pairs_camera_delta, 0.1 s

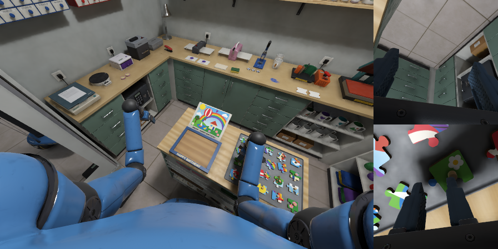R 355 206 807, 0 59 80, -74 54 -40, 30. L -269 -27 831, 4 28 96, -99 -10 7, 94. Base. Camera 822, 0 -59 -80

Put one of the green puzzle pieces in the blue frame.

R: position x=-6 y=+9 z=-6 | L: position x=+0 y=+0 z=+0
